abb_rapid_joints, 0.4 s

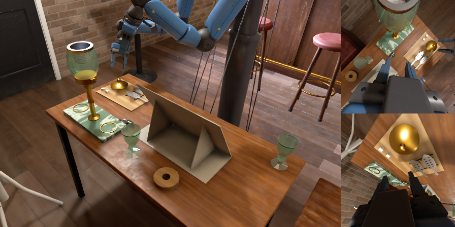R joints 21 6 86 30 -82 73, 522 -271 892, 34 40 -85, -94 18 -30, 56. L joints -17 24 106 7 -110 -15, 574 35 1119, 30 -21 -93, -58 -82 0, 42. Torso joints 801. Base. Camera 888 1044 1551, -38 -71 -59, -89 46 2
T_ROB_R: MoveAbsJ [21.5,5.7,86.3,30.1,-81.7,73.4], vmax, fine, tool0;
T_ROB_R: g_MoveTo 55.8;
T_ROB_L: MoveAbsJ [-17.3,24.1,106.3,6.8,-109.7,-14.5], vmax, fine, tool0;
T_ROB_L: g_MoveTo 41.7;
Set_torso [801.0];
Set_base [0.0,0.0,0.0];

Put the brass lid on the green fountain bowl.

T_ROB_R: MoveAbsJ [18.2,4.3,88.5,21.5,-80.4,62.5], vmax, fine, tool0;
Set_base [0.0,-0.1,0.0];
